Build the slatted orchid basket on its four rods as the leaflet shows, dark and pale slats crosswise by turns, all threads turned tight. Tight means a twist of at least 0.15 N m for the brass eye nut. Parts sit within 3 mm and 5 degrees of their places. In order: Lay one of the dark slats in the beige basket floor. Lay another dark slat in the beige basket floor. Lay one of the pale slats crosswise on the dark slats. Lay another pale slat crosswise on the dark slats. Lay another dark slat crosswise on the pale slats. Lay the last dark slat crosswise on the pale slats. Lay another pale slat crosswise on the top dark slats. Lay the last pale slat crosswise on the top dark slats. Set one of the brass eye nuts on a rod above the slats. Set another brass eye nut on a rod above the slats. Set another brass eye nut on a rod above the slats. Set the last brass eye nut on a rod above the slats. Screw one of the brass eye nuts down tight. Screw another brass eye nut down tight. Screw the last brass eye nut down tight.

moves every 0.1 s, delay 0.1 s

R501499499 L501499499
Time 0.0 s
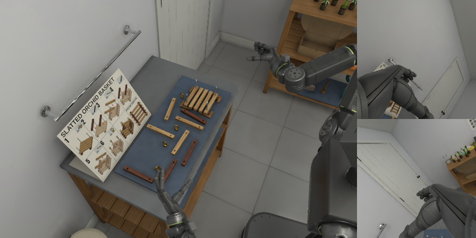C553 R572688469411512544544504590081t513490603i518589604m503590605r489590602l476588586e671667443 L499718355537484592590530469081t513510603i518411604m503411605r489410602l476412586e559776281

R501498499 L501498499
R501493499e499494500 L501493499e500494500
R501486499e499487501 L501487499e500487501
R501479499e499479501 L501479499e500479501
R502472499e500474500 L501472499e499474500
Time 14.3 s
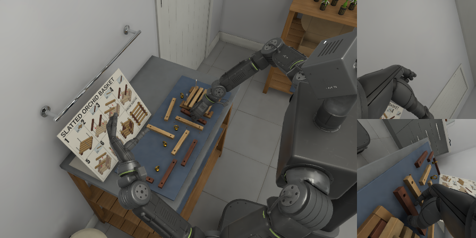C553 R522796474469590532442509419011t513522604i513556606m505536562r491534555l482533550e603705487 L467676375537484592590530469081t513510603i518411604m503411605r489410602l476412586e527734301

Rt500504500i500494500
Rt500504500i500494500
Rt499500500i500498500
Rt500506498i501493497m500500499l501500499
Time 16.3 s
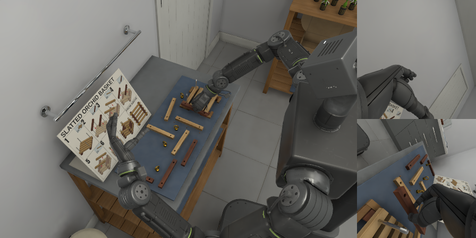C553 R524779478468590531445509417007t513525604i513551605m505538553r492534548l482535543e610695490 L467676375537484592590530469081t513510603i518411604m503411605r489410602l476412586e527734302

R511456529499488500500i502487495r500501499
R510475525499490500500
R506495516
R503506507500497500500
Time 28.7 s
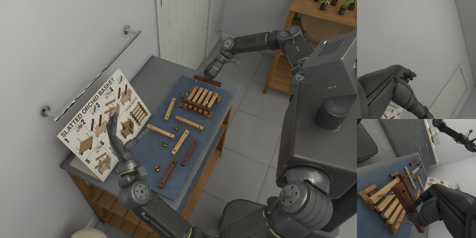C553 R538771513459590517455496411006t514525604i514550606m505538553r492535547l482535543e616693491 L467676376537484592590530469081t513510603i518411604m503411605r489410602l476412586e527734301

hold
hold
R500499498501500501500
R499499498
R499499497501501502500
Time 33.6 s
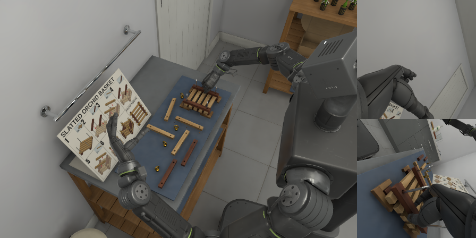C553 R537790513463591516452496412009t513523605i514552606m505538553r492535547l482535543e607709486 L467676376537484592590530469081t513510603i518411604m503411605r489410602l476412586e527734302

R497474491500500501500t500492500i499510500m500499504r500500503l500499503
R491468478501500502500t500491500i499512500m500500505r500499503
R484473461501500503500t499494500m500500505r500499506l501498505
R477484446502500503500i499504499m500500505l500500503
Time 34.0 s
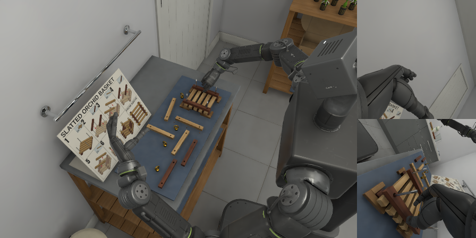C553 R536783511462591517452496412020t513516605i513560606m505537556r492535549l481534545e612704488 L467676376537484592590530469081t513510603i518411604m503411605r489410602l476412586e527734301

R472494436502500504500m500500504l500500503
R470500431502499505500m500499504r500500502l500500501
R470502430502499505500r500500502l501499502
R470503430502500505500
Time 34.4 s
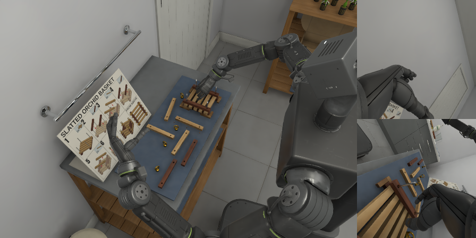C553 R527780492459589519452497412024t513514605i513564605m505537561r492534554l482534548e615701489 L467676375537484592590530469081t513510603i518411604m503411605r489410602l476412586e527734302

R471507434502500505500
R475514443
R482519458501499503500
R490521475
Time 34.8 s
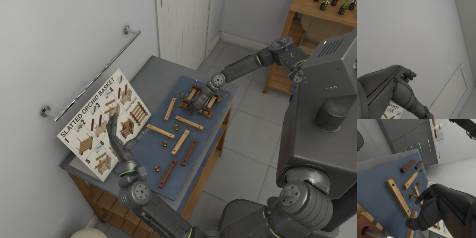C553 R518783471455587521452497412024t513514605i512564605m505536562r492534555l482533550e609705487 L467676375537484592590530469081t513510603i518411604m503411605r489410602l476412586e527734301

R497518489
R500511496500500501500
hold
R501501499
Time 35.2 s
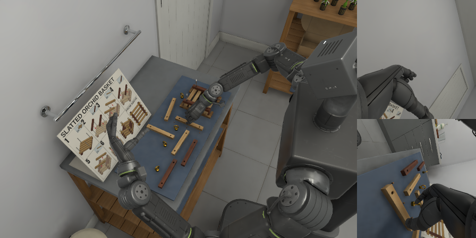C553 R515789465453586521453497412024t513514605i512564605m505536562r492534555l482533550e606710485 L467676375537484592590530469081t513510603i518411604m503411605r489410602l476412586e527734301

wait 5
R501499500
hold
hold
hold
R502508500t500505500i500496500
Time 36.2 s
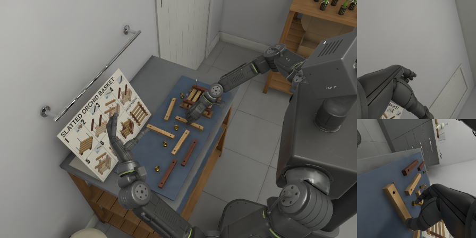C553 R515789465453586521453496412024t513514605i512564605m505536562r492534555l482533550e606710485 L467676375537484592590530469081t513510603i518411604m503411605r489410602l476412586e527734301

R503516501
R503520500t500505500i500496500
R502518500t500505500i500496500
R502511499t500505500i500496500
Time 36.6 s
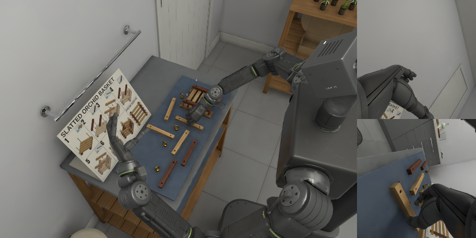C553 R515794465453586521453496412017t513518605i513560605m505536562r492534555l482533550e606714483 L467676375537484592590530469081t513510603i518411604m503411605r489410602l476412586e527734301

Rt500505500i500496500
R501501499t500505500i500496500
Rt500505500i500496500
Rt500505500i500496500
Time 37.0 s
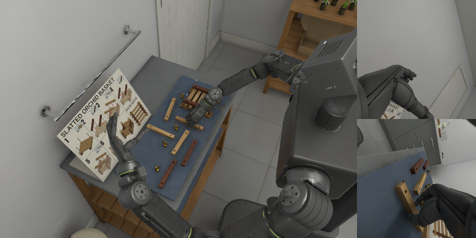C553 R516796465453586521453496412008t513525605i513555605m505536562r492534555l482533550e606716482 L467676375537484592590530469081t513510603i518411604m503411605r489410602l476412586e527734301

Rt499505500i500496500
Rt500503499i500498499
R501497499t500508497i501492498m500500499r500500499l500500499
R501489499t501513495i502487496m500500497r500500497l500500498e497489506
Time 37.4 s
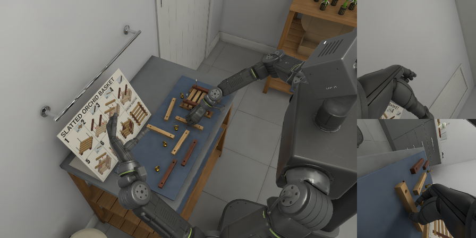C553 R516796465453586521453496412006t512527605i513554605m505536562r492534555l482533550e606716482 L467676375537484592590530469081t513510603i518411604m503411605r489410602l476412586e527734301

R501478499t502515495i503485495e499480510
R500461500m500500497l501500498
R500447501500501500500m500500497r500500498l501500498
R501438505500507500500r500500498
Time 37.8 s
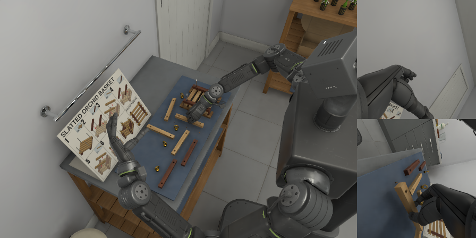C553 R516788466453586522453497412004t513528604i514553605m506536559r492534552l483533547e606710485 L467676375537484592590530469081t513510603i518411604m503411605r489410602l476412586e527734301

R502438511500514499500i501486495m500500497r500500498l500500498
R502451518499523499500e518475508
R502468524499529500500m500500497r500500498l500500498e519493502
R502483528500534500500e516506498
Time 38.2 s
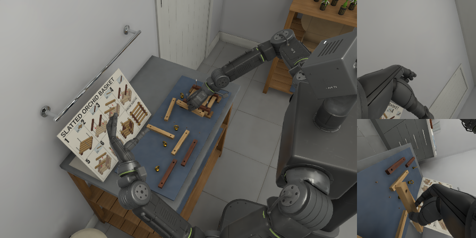C553 R516770470458586529439497421005t513528604i513553605m506536556r492534550l483533545e610697490 L467676375537484592590530469081t513510603i518411604m503411605r489410602l476412586e527734302

R501489531500536501500
R500492533501537501500m500501499r499501498l500501499
R500493533501538502500
R501494533501538501500
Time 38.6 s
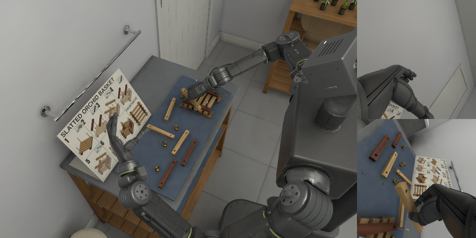C553 R517767481473586543413497451005t513528604i513553605m506537554r492534548l482533544e615699489 L467676375537484592590530469081t513510603i518411604m503411605r489410602l476412586e527734301

R501494532501538501500
R502494533501537500500
R501494532501537500500
R502495533500537500500
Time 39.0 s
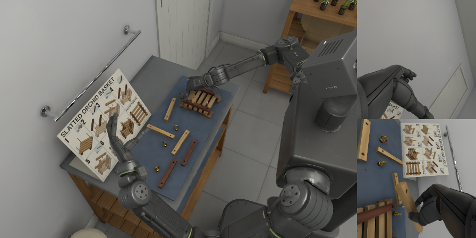C553 R518765492493586551400497492005t513528604i513553605m506537553r491534548l482534543e614703488 L467676375537484592590530469081t513510603i518411604m503411605r489410602l476412586e527734301

R502496533500537500500
R502503530500534500500e477518492
R501511526501530499500e476518491
R501517517501521499500
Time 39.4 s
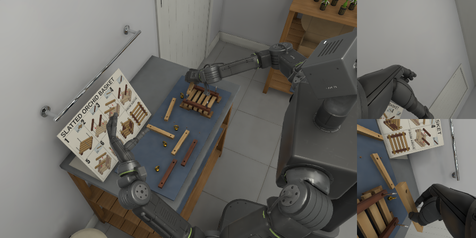C553 R519764503513586549405496532005t513528604i513553605m506537553r491534548l482534543e609709486 L467676375537484592590530469081t513510603i518411604m503411605r489410602l476412586e527734301

R501519509
R501516502
hold
hold
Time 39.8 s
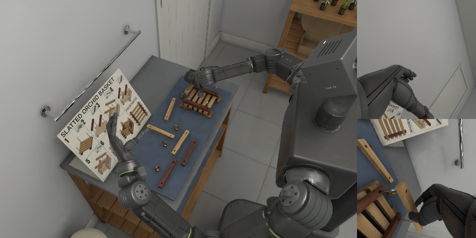C553 R519770507521586547411497545005t513528604i513553605m506537553r491534548l482534543e604713483 L467676375537484592590530469081t513510603i518411604m503411605r489410602l476412586e527734301

hold
R501500499
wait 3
R499499498501500500500
R497499496
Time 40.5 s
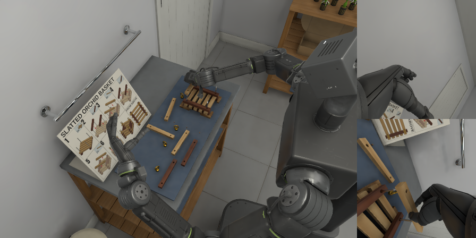C553 R519771507521586547411497545005t513528604i513553605m506537553r491534548l482534543e604713483 L467676375537484592590530469081t513510603i518411604m503411605r489410602l476412586e527734301

R497500496
R498500497501499500500
hold
hold
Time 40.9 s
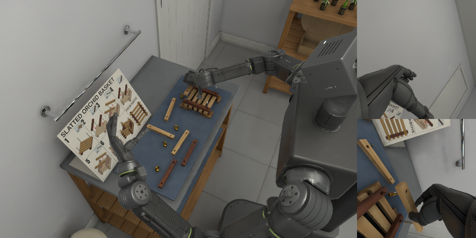C553 R518771506521585548410497544005t513528604i513553605m506537553r491534548l482534543e603714483 L467676375537484592590530469081t513510603i518411604m503411605r489410602l476412586e527734301

hold
R500499498501500499500
R500500498501499499500
hold
R500501499
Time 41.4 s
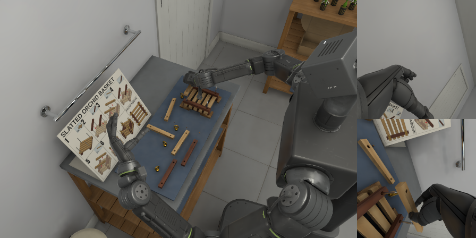C553 R518771506521585549410497544005t513528604i513553605m506537553r491534548l482534543e603714483 L467676375537484592590530469081t513510603i518411604m503411605r489410602l476412586e527734301

R500503499
R501504499
R501506499
R501507499
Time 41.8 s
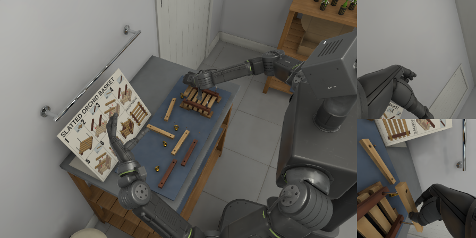C553 R517772506521584549410497543005t513528604i513553605m506537553r491534548l482534543e602715482 L467676375537484592590530469081t513510603i518411604m503411605r489410602l476412586e527734301

hold
R500503499
hold
hold
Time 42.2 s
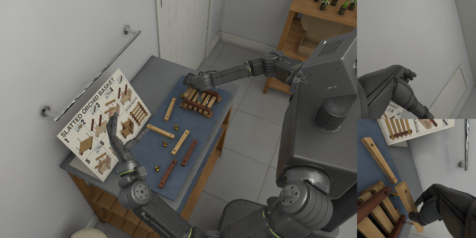C553 R518774506521584549410497543005t513528604i513553605m506537553r491534548l482534543e602716482 L467676375537484592590530469081t513510603i518411604m503411605r489410602l476412586e527734301

R501499499
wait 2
R501506499
R501513499499500500500
R501521499
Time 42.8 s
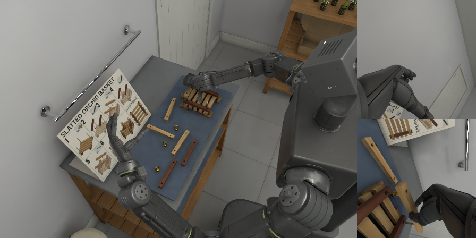C553 R517775506521584549410497543005t513528604i513553605m506537553r491534548l482534543e602716482 L467676375537484592590530469081t513510603i518411604m503411605r489410602l476412586e527734301

R501524499
R502522499499500501500
R502517499
R502510499
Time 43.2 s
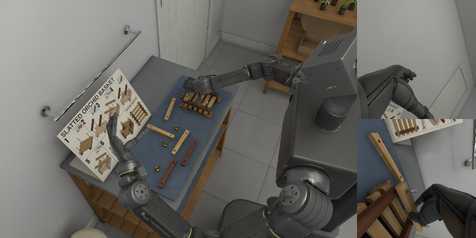C553 R518782506521585548410497543005t513528604i513553605m506537553r491534548l482534543e601719480 L467676375537484592590530469081t513510603i518411604m503411605r489410602l476412586e527734301

hold
hold
hold
R500500499t501511497i502489497r500501500l500501500
